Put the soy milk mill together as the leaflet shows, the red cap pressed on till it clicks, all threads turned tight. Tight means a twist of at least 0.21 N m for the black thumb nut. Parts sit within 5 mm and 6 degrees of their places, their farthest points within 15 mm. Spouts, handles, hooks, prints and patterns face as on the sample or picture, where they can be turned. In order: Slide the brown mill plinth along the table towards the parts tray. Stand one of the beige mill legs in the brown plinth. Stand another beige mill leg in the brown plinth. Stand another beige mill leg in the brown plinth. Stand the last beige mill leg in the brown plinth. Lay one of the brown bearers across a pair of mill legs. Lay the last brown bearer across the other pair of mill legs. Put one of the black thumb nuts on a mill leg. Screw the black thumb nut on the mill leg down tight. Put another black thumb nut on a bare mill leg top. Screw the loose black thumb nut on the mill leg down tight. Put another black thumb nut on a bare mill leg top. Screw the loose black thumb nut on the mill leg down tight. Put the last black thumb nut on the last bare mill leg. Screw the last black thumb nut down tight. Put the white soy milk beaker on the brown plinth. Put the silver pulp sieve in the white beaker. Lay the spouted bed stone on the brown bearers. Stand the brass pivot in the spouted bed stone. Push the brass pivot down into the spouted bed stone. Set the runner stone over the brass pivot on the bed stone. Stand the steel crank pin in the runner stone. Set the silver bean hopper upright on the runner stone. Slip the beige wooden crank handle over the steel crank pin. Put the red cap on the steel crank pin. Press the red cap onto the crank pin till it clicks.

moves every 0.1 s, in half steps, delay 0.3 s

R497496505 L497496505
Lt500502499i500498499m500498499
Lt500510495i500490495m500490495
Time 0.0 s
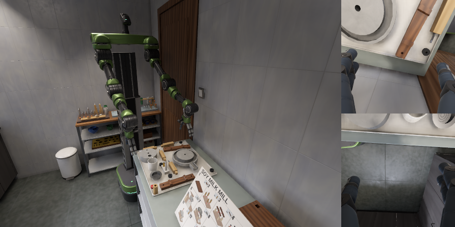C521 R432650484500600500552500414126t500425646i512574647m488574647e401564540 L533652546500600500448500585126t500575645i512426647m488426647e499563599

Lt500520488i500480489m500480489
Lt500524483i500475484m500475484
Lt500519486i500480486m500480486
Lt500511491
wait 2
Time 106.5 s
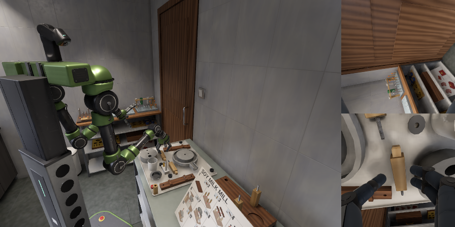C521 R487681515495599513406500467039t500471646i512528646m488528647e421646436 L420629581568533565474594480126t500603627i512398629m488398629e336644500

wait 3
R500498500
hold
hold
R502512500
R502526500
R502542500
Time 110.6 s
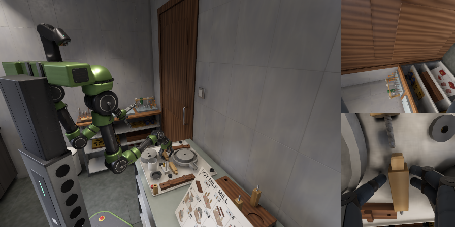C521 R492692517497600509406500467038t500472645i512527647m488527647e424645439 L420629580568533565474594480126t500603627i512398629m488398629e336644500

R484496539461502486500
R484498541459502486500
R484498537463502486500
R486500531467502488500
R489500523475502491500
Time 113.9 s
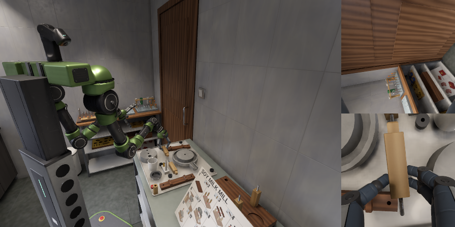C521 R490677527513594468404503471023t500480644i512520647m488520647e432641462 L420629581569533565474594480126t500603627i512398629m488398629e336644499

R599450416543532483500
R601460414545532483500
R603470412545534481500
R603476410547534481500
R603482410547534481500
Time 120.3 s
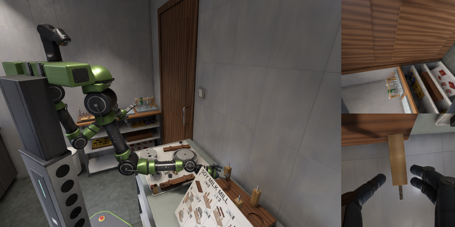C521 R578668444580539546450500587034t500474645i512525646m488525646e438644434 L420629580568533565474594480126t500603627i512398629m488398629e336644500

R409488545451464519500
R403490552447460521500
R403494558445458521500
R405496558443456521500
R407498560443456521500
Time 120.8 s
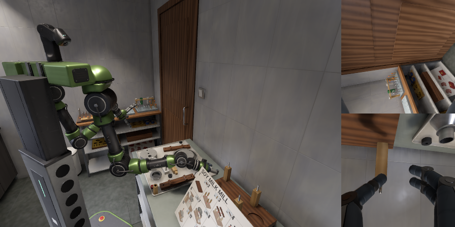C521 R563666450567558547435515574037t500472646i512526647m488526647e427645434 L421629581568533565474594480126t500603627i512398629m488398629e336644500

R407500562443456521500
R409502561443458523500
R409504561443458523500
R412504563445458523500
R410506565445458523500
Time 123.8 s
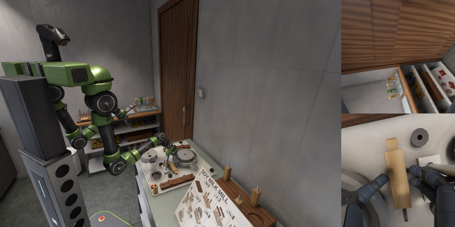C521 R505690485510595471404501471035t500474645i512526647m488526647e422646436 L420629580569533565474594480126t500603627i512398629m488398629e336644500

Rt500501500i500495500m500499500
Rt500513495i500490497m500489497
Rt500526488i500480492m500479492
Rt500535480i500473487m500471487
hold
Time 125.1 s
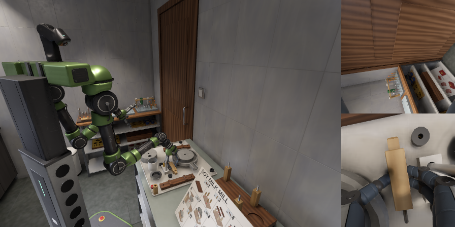C521 R506691485509595471404500471023t500481644i512521646m488522646e422646436 L420629581569533565474594480126t500603627i512398629m488398629e336644500

R498460498t500523490i500479492m500478492
R498458498t500526488i500477490m500476490
R500458500t500530485i500474489m500473489
R500458500t500533482i500471487m500471487
R500460500
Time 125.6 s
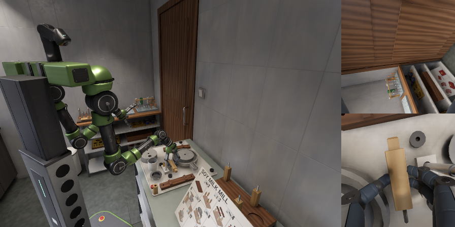C521 R505685485509595471404500471024t500481644i512521646m488522646e422646437 L420629581568533565474594480126t500603627i512398629m488398629e336644500

R498460498
R498458498t500532483
R500458496
R509460487510506497500
R523466475520514493500
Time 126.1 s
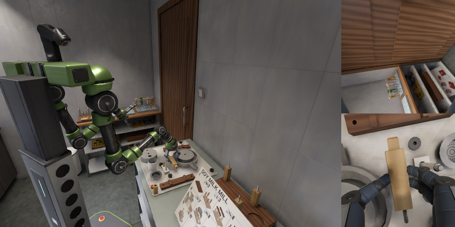C521 R506675485509595471404500471023t500481644i512521646m488522646e424646438 L421629581568533565474594480126t500603627i512398629m488398629e336644500

R537472456533526488500
R549480443543532483500
R556486435551538481500
R560490432555540479500
R562492430557542477500
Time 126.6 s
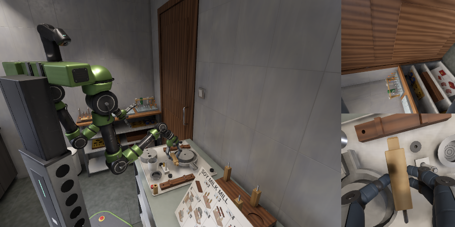C521 R510669481511598482402507480023t500481644i512521646m488522646e422646436 L421629581569533565474594480126t500603627i512398629m488398629e336644500

R562496430557542477500
R562496430557540477500
R560498430557540477500
R560500430557540477500
R560502432555542479500
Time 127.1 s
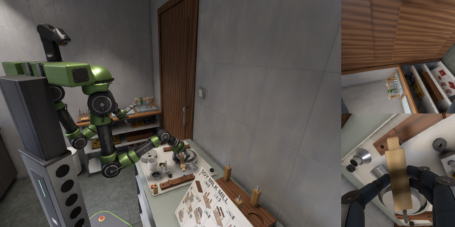C521 R525668466528594521405524520023t500481644i512521646m488522646e415646432 L421629581569533565474594480126t500603627i512398629m488398629e336644500

R560502432555542479500
R560502432555542479500
R560502432557542479500
R560502434557542477500
R560502434557542477500
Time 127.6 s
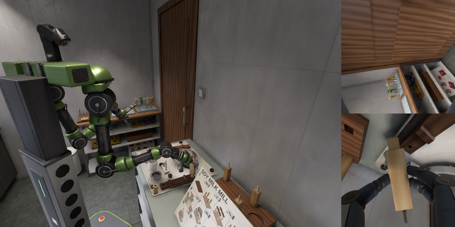C521 R538668453549576543419522554023t500481644i512521646m488522646e412646433 L421629581569533565474594480126t500603627i512398629m488398629e336644500

R558504436555540479500
R551508443549536481500
R543510453541530484500
R530512466529522488500
R519512477520514493500t500530486i500473488m500472488
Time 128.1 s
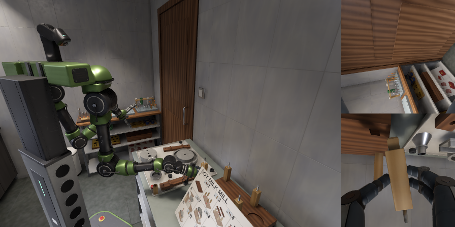C521 R552668440574546550442504581023t500481644i512521646m488522646e415646434 L421629581569533565474594480126t500603627i512398629m488398629e336644500

R509512487510508495500t500524489i500477490m500476490
R504512492t500522491i500479491m500478491
R500506496502502498500
hold
hold
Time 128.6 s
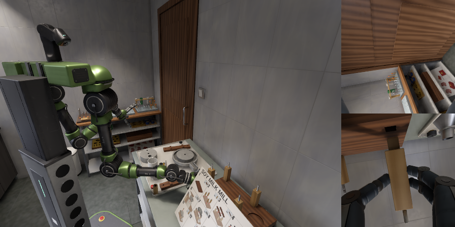C521 R558671434583531547453493588024t500481644i512521646m488522646e418646434 L421629580568533565474594480126t500603627i512398629m488398629e336644500

hold
R496502502500504500500
R496506504498508498500
R494514504
R496518502
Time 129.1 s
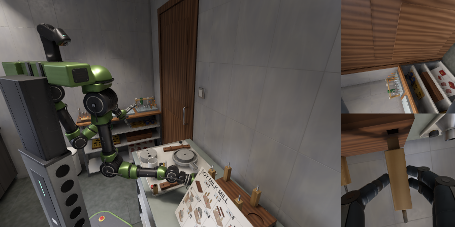C521 R558672433583531546454492588024t500480644i512520646m488522646e418646434 L421629580568533565474594480126t500603627i512398629m488398629e336644500

R496524500
R498528500t500525489i500478491m500477491
R500530500t500528487i500475489m500475489
R500538500500502502500t500531485i500473488m500472488
R500546500t500532483i500472487m500471487
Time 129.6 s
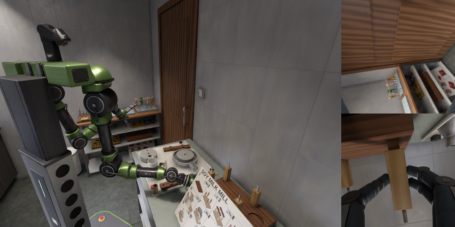C521 R558675434585530543457494590024t500480644i512520646m488522646e418646434 L421629581569533565474594480126t500603627i512398629m488398629e336644500

R502552500t500534481i500473488m500472488
R502552500
R500548500
R498540500
R498534500
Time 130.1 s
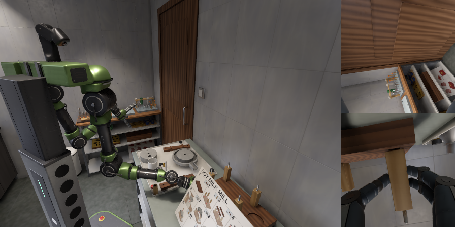C521 R558680434586528543457494590023t500481644i512521646m488522646e419646433 L420629581569533565474594480126t500603627i512398629m488398629e336644500

hold
hold
R498520500
R498512500
R498504500
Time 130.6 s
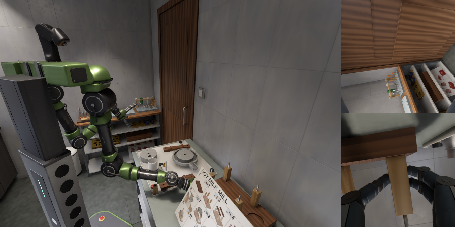C521 R558682434586528543457494590023t500481644i512521646m488522646e420646433 L420629580569532565474595480126t500603627i512398629m488398629e336644500

R498500500t500526488i500478492m500478492
R498500500t500509497i500492498m500492498
R498500500t500499500i500501500m500501500
Rt500498500i500502500m500502500
Rt500497500i500503500m500503500
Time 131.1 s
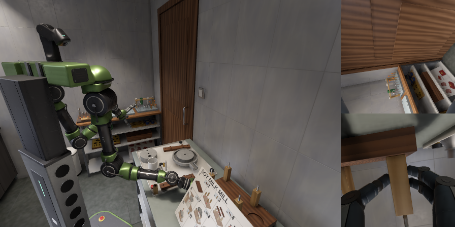C521 R558682434585530543457493590024t500481644i512521646m488522646e419646433 L421629581568533565474594480126t500603627i512398629m488398629e336644500

Rt500497500i500504500m500504500
Rt500494501i500506500m500505500
Rt500493501m500503500
Rt500495501m500502500
hold
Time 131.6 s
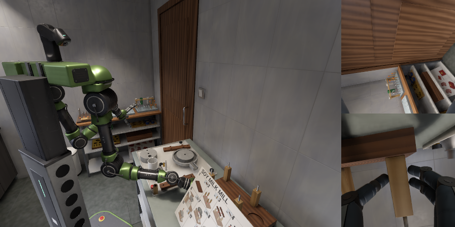C521 R559682435585530543457493590034t500475644i512526647m488527646e419646434 L421629581568533565474594480126t500603627i512398629m488398629e336644500

hold
Rt500499500
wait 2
R494494496
R490492495
R481488489
R475484487
R469478486502500500500
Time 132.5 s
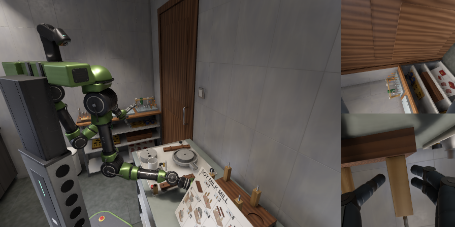C521 R558682434585530543457493590042t500470645i512529647m488529646e418646434 L421629581568533565474594480126t500603627i512398629m488398629e336644500

R465476490508500500500t500497500i500503500m500503500
R462476506522502499500
R463476526540506498500
R465478548556510499500
R469480560566512500500
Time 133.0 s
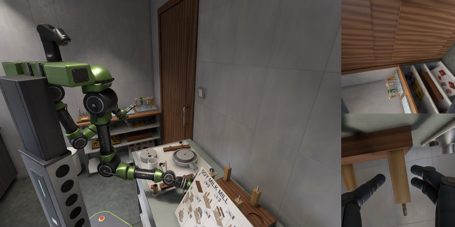C521 R552678432585529544458489590045t500468645i512531647m488530646e412646434 L421629580568533565474594480126t500603627i512398629m488398629e336644500

R472482568570512502500
R474484572572514504500
R476486576572514506500
R476486576573516510500
R478486575571516512500
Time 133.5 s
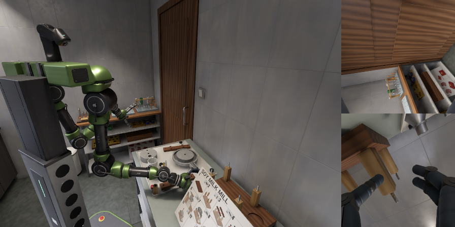C521 R546673445589508544465449579047t500467645i512532647m488531646e405645433 L421629581568533565474594480126t500603627i512398629m488398629e336644500

R479486577571518512500
R481488577569518514500
R481488579569520516500
R481488579569520520500
R481490579567520522500
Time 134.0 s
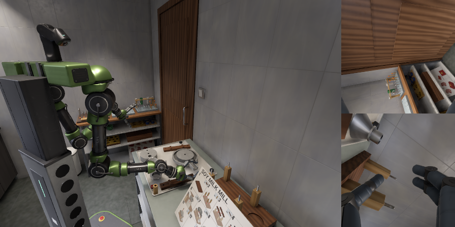C521 R542670461594495532480413545047t500467645i512532647m488531646e403644429 L421629581568533565474594480126t500603627i512398629m488398629e336644500

R483490577564520524500
R484488575560520525500
R485490577558520529500
R483490577558522531500
R483490579558524533500
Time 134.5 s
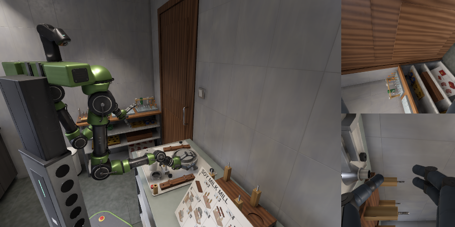C521 R538668476599497516497400505047t500467645i512532647m488531646e408645427 L421629581568533565474594480126t500603627i512398629m488398629e336644500

R485490581556524535500
R485490583554524539500
R485490583553524543500
R485490585551526547500
R485492585549526549500
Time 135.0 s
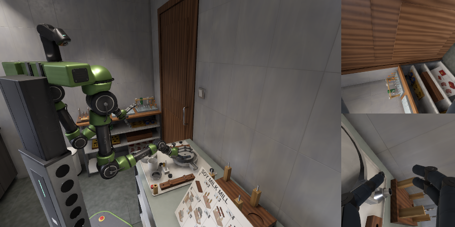C521 R535667493599517501516409462047t500467645i512532647m488531646e417646432 L421629581568533565474594480126t500603627i512398629m488398629e336644500

R487494585545528551500
R487496585543528554500
R487498587539528556500
R487500587535528558500
R487502589532526560500
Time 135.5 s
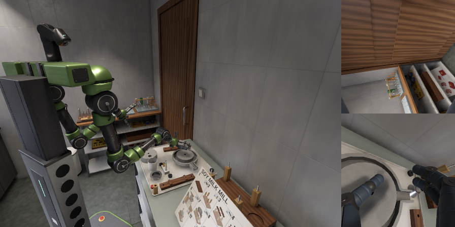C521 R532667513584554495533442425047t500467645i512532647m488531646e430644444 L421629581568533565474594480126t500603627i512398629m488398629e336644500

R489504589530526562500
R491508589526526565500
R491514587522526565500
R491522589516524567500
R491534587512522565500
